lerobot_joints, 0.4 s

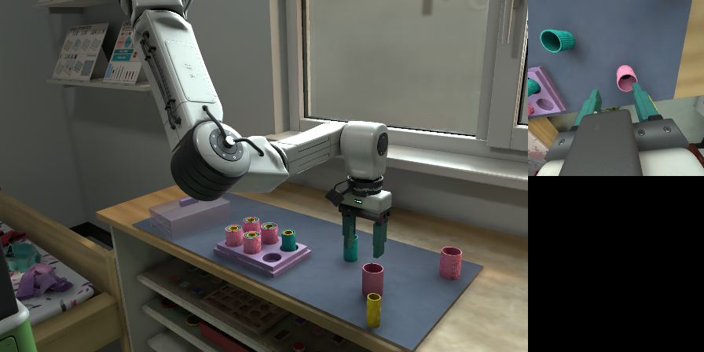R joints -60 -45 65 112 40 -89 3, 569 -306 112, 0 0 -100, 1 -100 0, 58. Torso joints 599. Base. Camera -179 -735 549, 69 65 -31, 67 -74 -5
{"j1.pos": -60.5, "j2.pos": -45.2, "j3.pos": 65.2, "j4.pos": 112.2, "j5.pos": 40.3, "j6.pos": -89.4, "j7.pos": 3.0, "grip.pos": 62, "t1.pos": 599.5, "forward.pos": 0.0, "left.pos": 0.0, "turn_left.pos": 0.0}

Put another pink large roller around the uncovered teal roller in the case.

{"j1.pos": -61.6, "j2.pos": -45.8, "j3.pos": 66.9, "j4.pos": 107.7, "j5.pos": 41.2, "j6.pos": -86.8, "j7.pos": -0.1, "grip.pos": 62, "t1.pos": 599.6, "forward.pos": 0.0, "left.pos": 0.0, "turn_left.pos": 0.0}
